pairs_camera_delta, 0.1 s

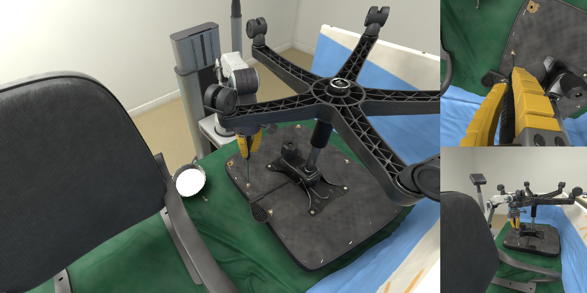R 90 16 721, 11 76 64, 38 -63 68, 16. Camera 1549, -9 -67 -74

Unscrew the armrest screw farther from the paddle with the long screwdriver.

position x=+0 y=+1 z=+0 rotation rx=-0.1 ry=-0.2 rz=+0.0 grip=-12
